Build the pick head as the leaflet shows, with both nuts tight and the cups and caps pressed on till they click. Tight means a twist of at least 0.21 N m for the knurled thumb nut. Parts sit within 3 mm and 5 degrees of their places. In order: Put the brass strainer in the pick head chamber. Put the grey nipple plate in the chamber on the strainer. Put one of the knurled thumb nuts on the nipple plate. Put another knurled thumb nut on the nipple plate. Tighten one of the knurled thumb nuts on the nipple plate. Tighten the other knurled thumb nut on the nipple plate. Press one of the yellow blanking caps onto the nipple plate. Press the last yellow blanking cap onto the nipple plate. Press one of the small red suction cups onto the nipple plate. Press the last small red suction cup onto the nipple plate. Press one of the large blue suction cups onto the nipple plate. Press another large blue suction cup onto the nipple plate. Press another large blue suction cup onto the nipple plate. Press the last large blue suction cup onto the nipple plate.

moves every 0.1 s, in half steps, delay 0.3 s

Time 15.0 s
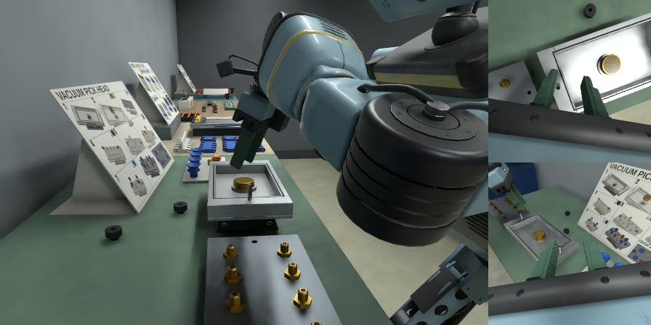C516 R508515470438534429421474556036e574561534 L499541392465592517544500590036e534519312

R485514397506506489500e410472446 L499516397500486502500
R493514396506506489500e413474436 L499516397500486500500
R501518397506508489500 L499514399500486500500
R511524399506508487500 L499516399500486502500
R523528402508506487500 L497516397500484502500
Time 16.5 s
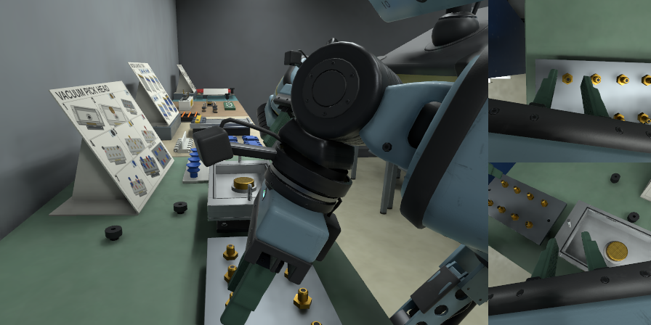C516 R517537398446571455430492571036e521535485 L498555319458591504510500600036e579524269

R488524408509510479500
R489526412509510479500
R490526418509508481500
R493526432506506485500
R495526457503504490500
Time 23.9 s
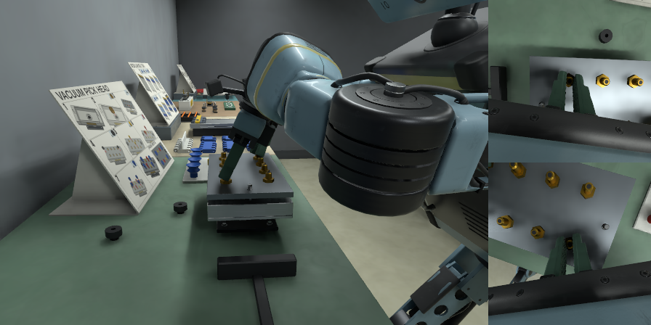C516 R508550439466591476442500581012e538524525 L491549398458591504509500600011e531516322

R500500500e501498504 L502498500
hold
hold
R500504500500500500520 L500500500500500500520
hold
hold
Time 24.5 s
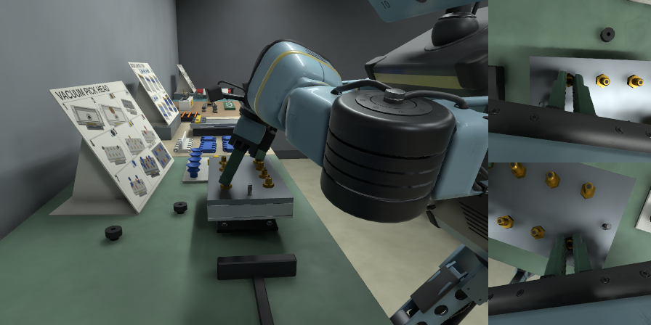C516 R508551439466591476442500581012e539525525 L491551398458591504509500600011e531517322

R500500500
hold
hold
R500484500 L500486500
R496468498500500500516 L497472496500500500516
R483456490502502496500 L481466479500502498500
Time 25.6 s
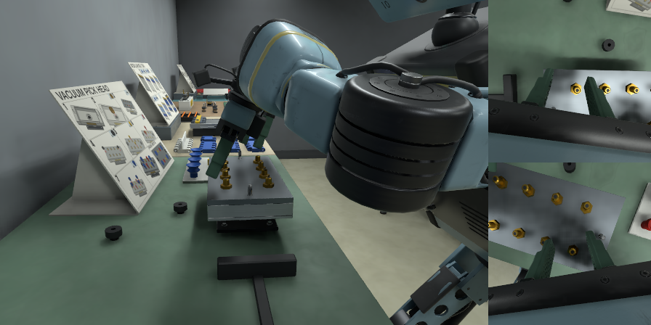C516 R502542437470593479444500583048e534521520 L486544392459591504511500599047e531514320

R421518459515506480500e463476409 L440488436500506498500
R424522462515506480500e471462410 L449492445500504498500
R428536464512508481500e478474408 L466506463
R435554469512508483500 L482518482
R452572478507504489500 L493518493500500500500
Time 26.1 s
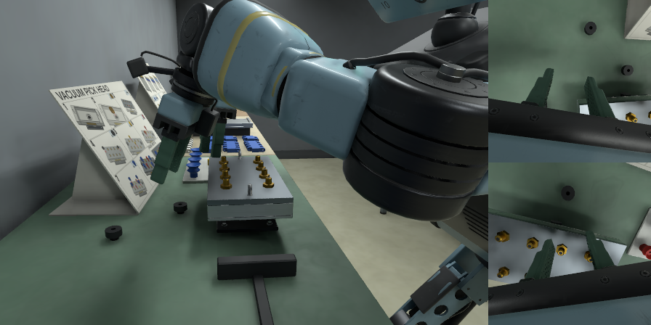C516 R480546425490599493448501586048e521516496 L468540374463593506516500599047e534512313

R470576486
R485562494
R494542499
R498520500
R498508500
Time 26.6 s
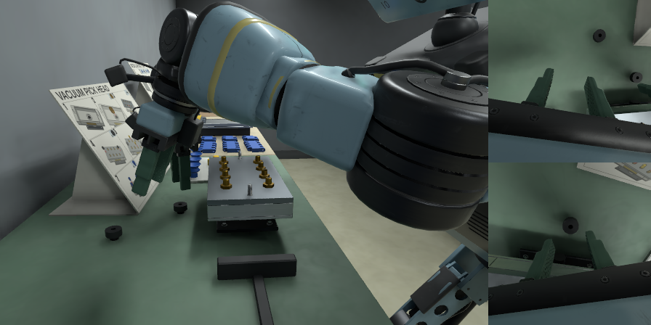C516 R467562419501600500452501588048e517516476 L464543370463593507517500599047e534513312

hold
hold
R500510502
R500520502
R500528502
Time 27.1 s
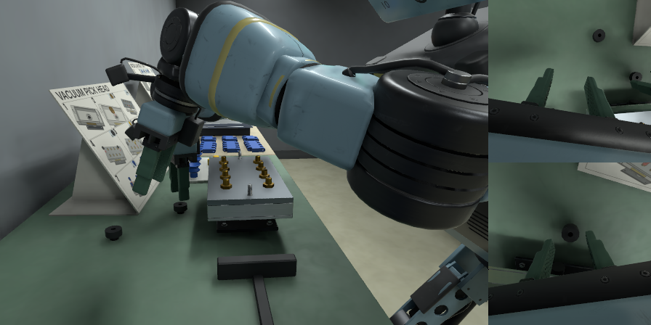C516 R466566419500600500452500588048e518519476 L464542370463593507517500599047e534513312

R498532500
R500530500
R500522500
R500510500
R500504500
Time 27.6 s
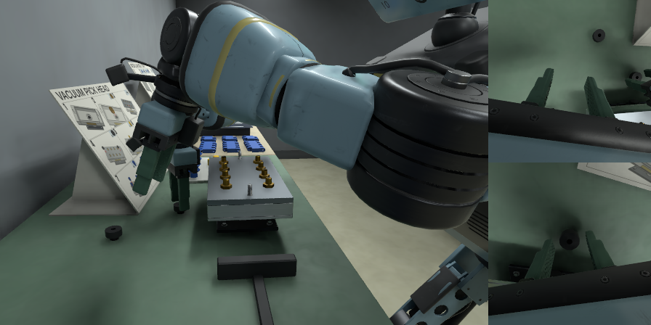C516 R466573419500600500452500588048e518522476 L464542370463593507517500599047e534513312

hold
R500500500502500500460
R500500500502500500460
R500498500500500500460
R500498500500500500466
R500500500
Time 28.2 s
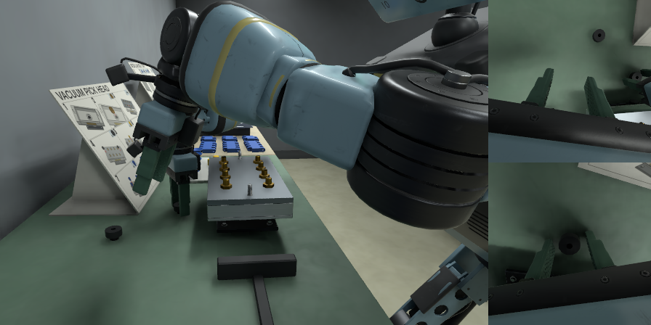C516 R466575419500600500452500588048e518524476 L464542370463593507517500599047e534513312

hold
hold
hold
R500484500
R500466500
R503442504
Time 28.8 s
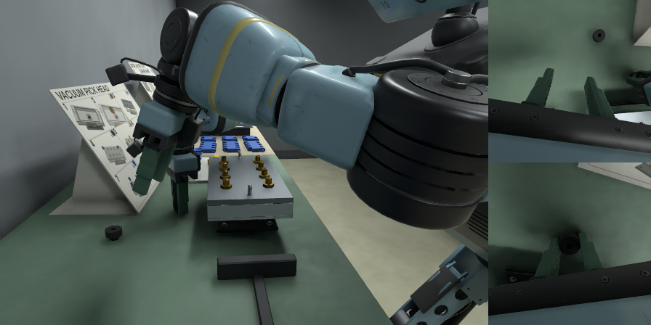C516 R466575419500600500452500588029e518524476 L464542370463593507517500599047e534513312

R511426509500498500500
R518422516500488500500
R525432521500476500500 L498502502
R525448523500458500500 L489510509500502502500
R523464523500440498500 L477518519499504504500
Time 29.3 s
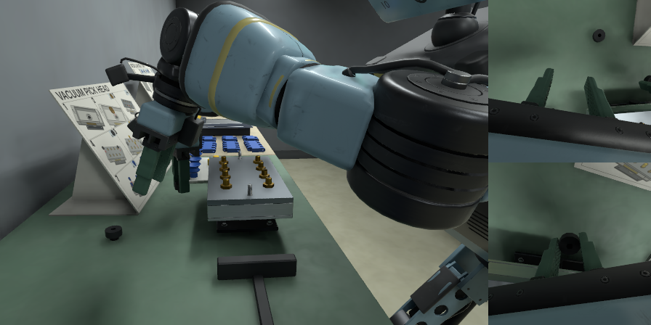C516 R467561420500600500450499587029e518518477 L464542370463593507517500599047e534513312

R525472523500434498500e508478535 L459532533501504506500
R529474526500434500500e510472544 L442542545503504510500
R531476528500432500500e511480542 L433550554502506512500
R532480532500434498500e511488540 L430554555502508512500
R534480533500434500500e516474546 L435552552502508512500
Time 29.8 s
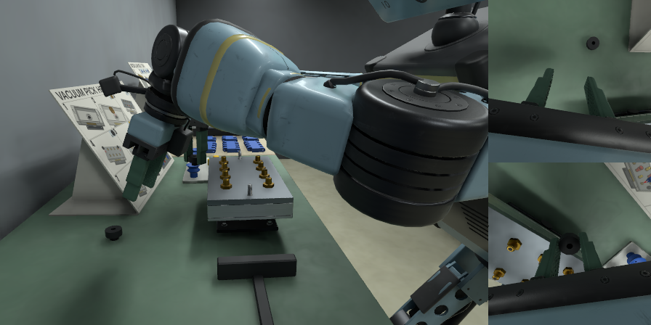C516 R475549427499600500415499553029e519511487 L457548376460591508520500598047e533515316

R536482533500434500500e516478544 L444552545501506510500
R536480533500434500500e517490542 L462542529501502508500
R536484533500434498500e519492543 L482534514
R536482533500434498500e521478543 L494518503
R536482533500432500500e523478541
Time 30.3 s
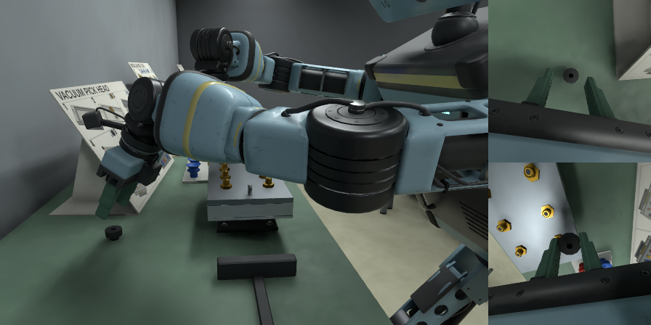C516 R484543436499600500400499491029e523505499 L441562390452587513526500597047e528521335

R536484533500434500500
R532486530500436500500 L500500500
R529502528500442500500
R523516521502454500500
R514524514502474500500
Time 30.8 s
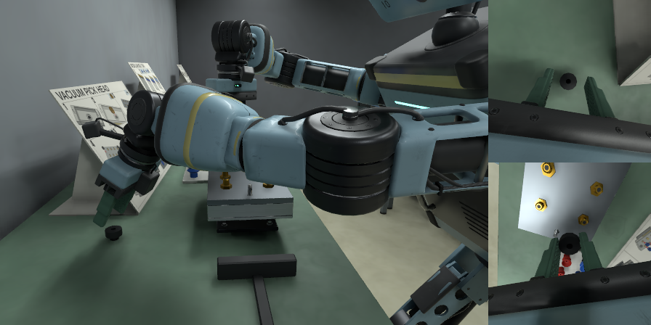C516 R494539445499600500426499433029e529502511 L439565391451586513525500597047e528523338

R507526507
R502518502500500498500
hold
hold
hold
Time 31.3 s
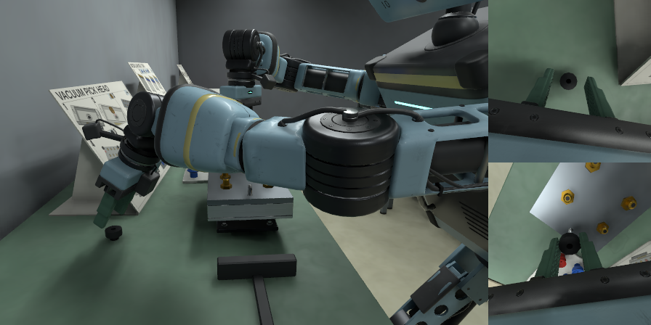C516 R499544449500600500447500415029e532505517 L439565390451586513525500597047e528523338

R498508500 L500508502
R496516501 L502518502
R498518502 L502528502
R498512502 L500530500
R500510500 L500526500
R500512500 L500520500500502500460
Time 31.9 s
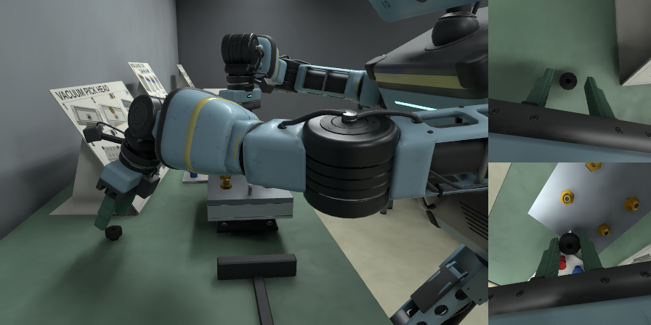C516 R498546449500600500447500415029e532507517 L439567391451586513525500597047e528524338

R500514500 L500510502500502500460
R500516500 L500502500500500500461
R500516500 L500500500
R500514500
R500508500
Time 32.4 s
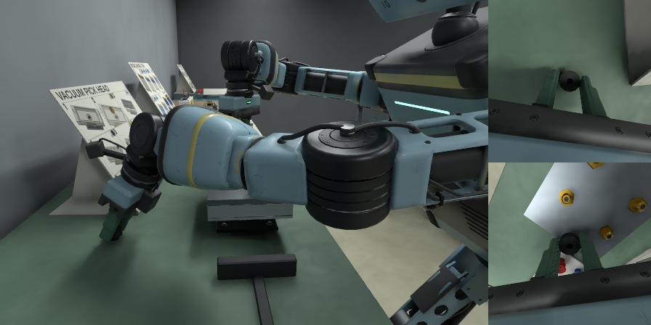C516 R498549449500600500447500415029e532508517 L439573391451586513526500597028e529527338

hold
hold
L500482500
L506464499
L533450498500502500500
L564448500500504500500
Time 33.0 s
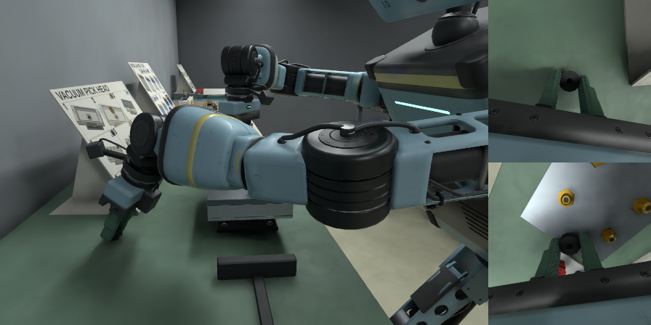C516 R498552449500600500447500415029e532509517 L439573391451586513526500597027e529527338

L585446499500504500500
L595450498500506498500
L597452498500506498500
L599452499500506498500
L599450499500506498500
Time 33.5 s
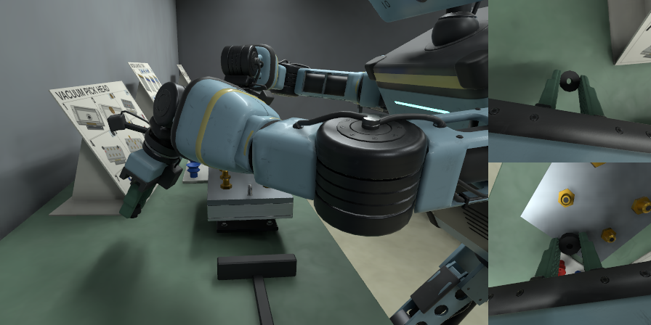C516 R498552449500600500447500415029e532509517 L452560391450586514528500596027e530523326

L597450498500506498500e516472458
L599450499500506498500
L599452499500506498500
L595464500500506498500
L585480499498506498500
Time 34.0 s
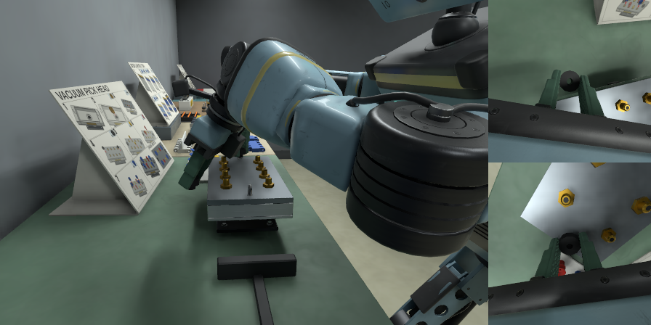C516 R498552449500600500447500415029e532510517 L479547390451586517533500594027e535518311

L555506499
L522526501
L506522501
hold
hold
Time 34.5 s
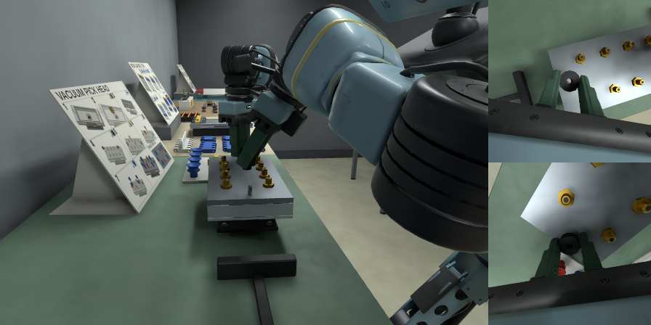C516 R498552449500600500447500415029e532510517 L502540389453586519538500593027e538515305

L500510502
L498516502
L500516500
L500512500
L500512500
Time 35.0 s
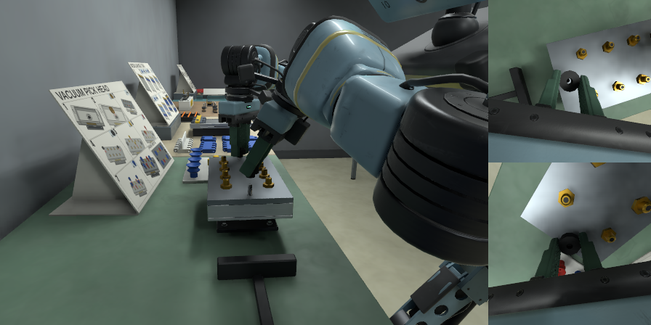C516 R498552449500600500447500415029e532510517 L503543389453586519538500593027e538517305

L498512500
L500514500
L500514500
L500516500
L500516500
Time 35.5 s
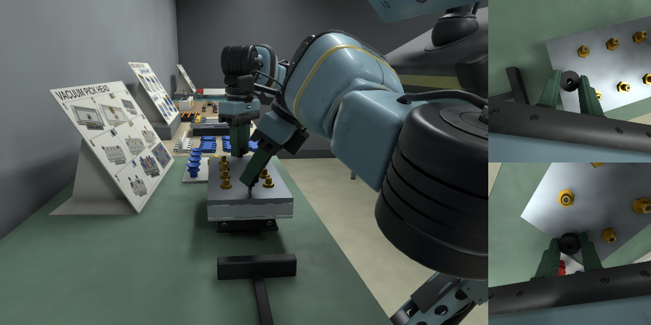C516 R498552449500600500447500415029e532510517 L502547389453586519538500593027e538519305

L500510500
hold
hold
L500506500500500500515
hold
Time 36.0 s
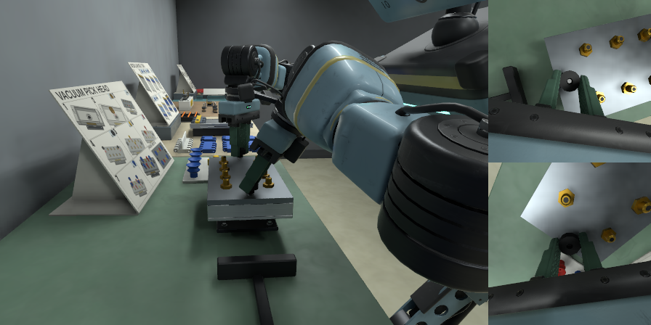C516 R498552449500600500447500415029e532510517 L502550389453586519538500593027e538521304

hold
hold
L500500500497494492500
L500502500493484479500
L500502500490478470500
L502502498490474466500
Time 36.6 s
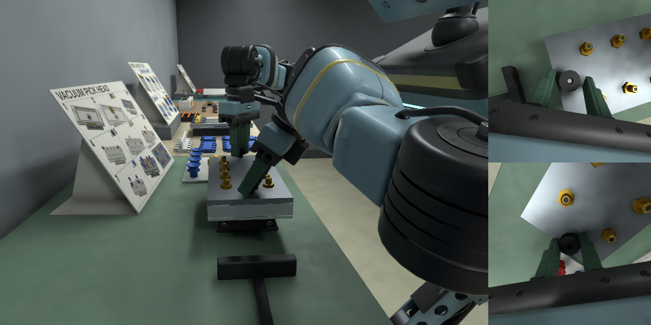C516 R498552449500600500447500415029e532510517 L502551389453586519538500593042e538521304

L502504498492474465500e483482536
L502504500494474465500e488470527
L502502500496474465500e491470523
L504502501498474466500e493470519
L502502500499480474460e496474512
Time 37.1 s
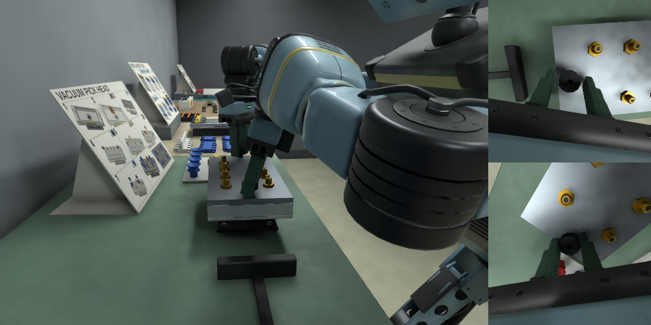C516 R498552449500600500447500415029e532510517 L503551389475597505518500598042e534517314

L500500500500492488460
L500500500500498498463
hold
hold
hold
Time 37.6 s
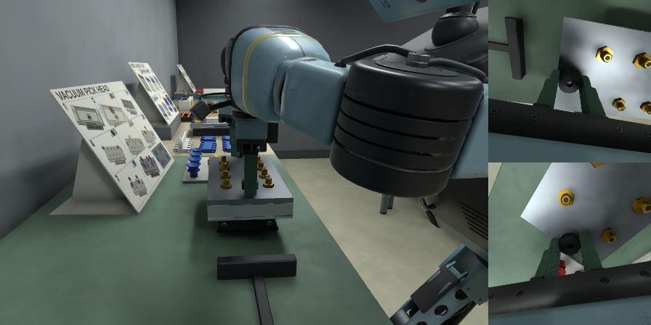C516 R498552449500600500447500415029e532509517 L503552389500600500499500600029e532510318

R500506500498542500500e503494504 L500500500500542500500
R500506500498586500500 L500500500500586500500
R500506500500602500500 L500500500500600500500
R500506500500602500500 L500500500500600500500
R500506500498602500500 L500500502502598502500
R500506500498604500500e503494504 L500500502502600502500
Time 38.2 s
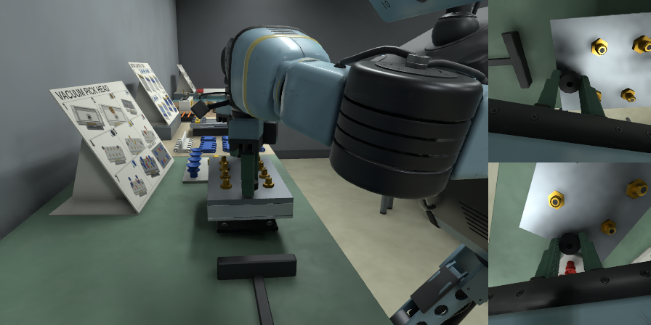C516 R498552450500600500423500436029e532508518 L503552389500600500530500595029e532511319

R500506500500604500500 L500500502500600500500
R500506500500602500500 L500500502500600500500
R500504500498602500500 L500500502500600500500
R500504500498602500500e503494504 L502500502500600500500
R500504500498602500500 L502500502502600500500
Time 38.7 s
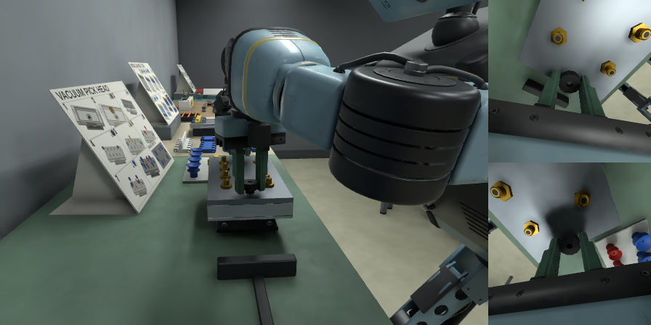C516 R498552450500600500404500527029e532507518 L503552389500600500595500531029e532512319

R500504500500604498500 L502500502502600500500
R500504500498604498500 L502500502502600500500
R500504500498604500500e502494502 L502500502502600502500e503482494
R500504500498602500500 L502500502502598502500e503474494
R500504500498602500500 L502500502500600500500
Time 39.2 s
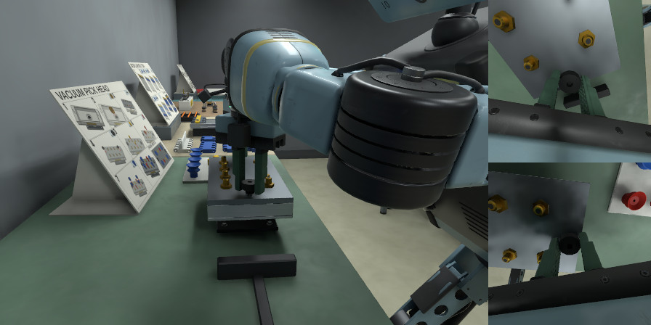C516 R498552450500600501468499595029e532506518 L503552389500600500580500440029e532513319

R500504500498602500500 L502500500500600500500
R500504500498602500500e500492498 L502500500502600500500
R500504500498602500500 L502500500500600500500
R500504500498604500500 L502500500500600500500
R500504500498604500500 L502500500500600500500
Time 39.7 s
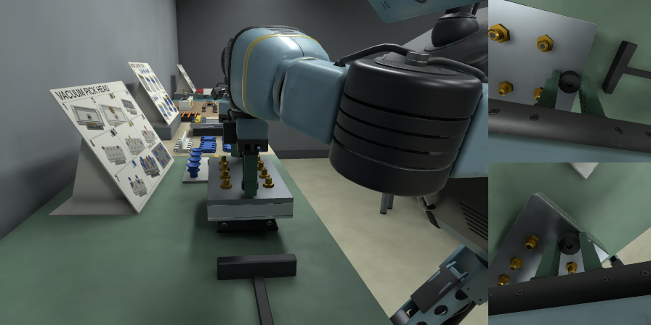C516 R498552450500600500560500580029e533505518 L503552389500600500497500400029e532510319

R500504500498596500511e502494502 L502500500500592500511
R500504500498560500500 L502500500500558500500
hold
R500500500500504500500
R500498500500494500500 L500500500500492500500
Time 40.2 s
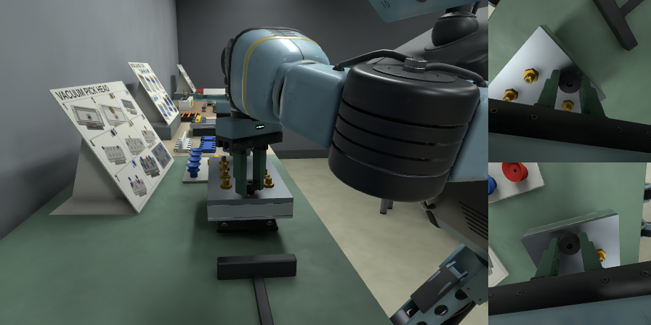C516 R498552450500600500600500498031e533503518 L503552389500600500418500442036e532511319

R500498500500454500500 L500498500500454500500
R500500500500414500500 L500498500500414500500e500494498
R500500500500396500500e500504502 L500500500500396500500
R500500500500394500500 L498500500500392500500
R500498500500394502500 L498500500500392500500
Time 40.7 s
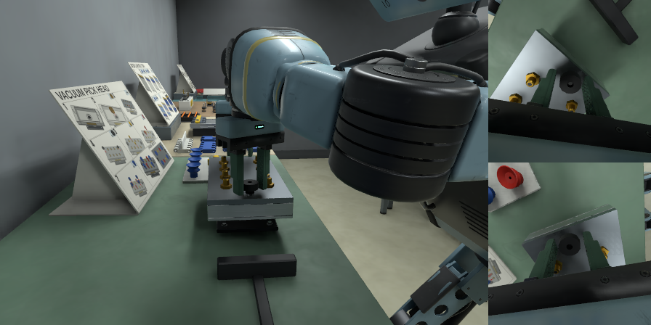C516 R498552450500600500600500503040e533503518 L503552389500600500422500438040e532511319

R500502500500392502500 L500502500500394498500
R500502500502392500500e498500498 L500500500502394498500
R500502500502394500500 L500500500500392500500
R500498498500394502500 L502500498500392500500
R500500500500394500500 L502500500500392500500e500492500
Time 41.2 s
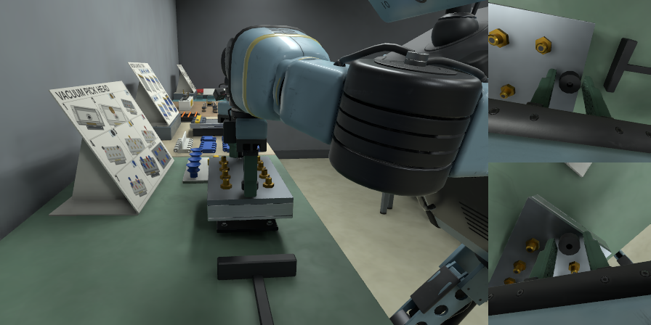C516 R498552450500600500550500586040e533505518 L503552389500600500512500401040e532510319

R500500500500392500500 L500500500500392500500
R500502500500392500500 L498500500500394500500
R500500500500394500500e500500500 L498500500500394498500
R500500500500394502500 L500500500500394498500
R500500500500394502500 L502500500500392500500
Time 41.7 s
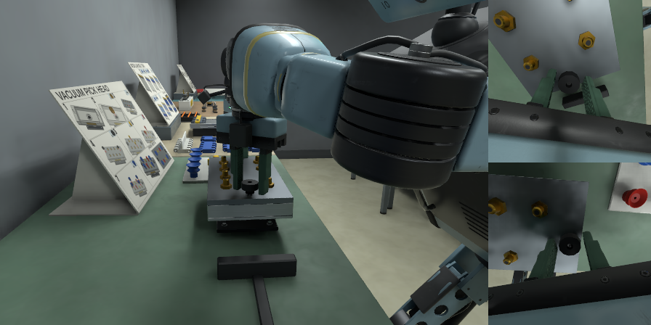C516 R498552449500600500452500588040e532507518 L503552389500600500591500459040e532509318

R500502502500394500500 L502502500500392500500e502488496
R500500500500394500500 L500500500500394500500
R500500500500392500500 L498498500500394500500
R500500500502392500500e498500498 L500500500500394498500
R500500500500394502500 L500500500500392498500
